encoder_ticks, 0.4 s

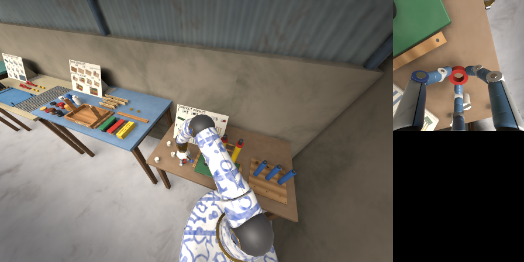R joints -25 64 7 88 -13 28 -64, 494 255 49, 0 0 -100, -24 97 0, 30, tips 0 -23 146, 20 11 146, -20 12 146. Torso joints 576. Base. Camera 19 153 918, 66 2 -75, 2 -100 0
1759,2781,2128,3049,1896,2368,1323,30,0,-23,146,20,11,146,-20,12,146,576,0,0,2048

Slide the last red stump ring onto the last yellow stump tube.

1772,2631,2145,3102,1923,2467,1302,16,0,-2,135,-7,-5,129,5,-4,129,575,0,0,2048
